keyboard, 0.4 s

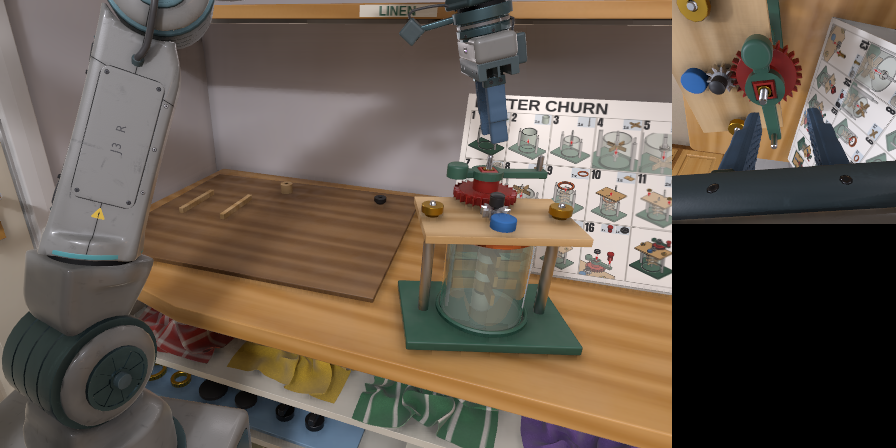R 211 136 602, 23 97 -2, 6 1 100, 41. Base. Camera 390, 0 42 91, 100 0 0

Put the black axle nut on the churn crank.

> a67 f31 w40 i1 e3 j2
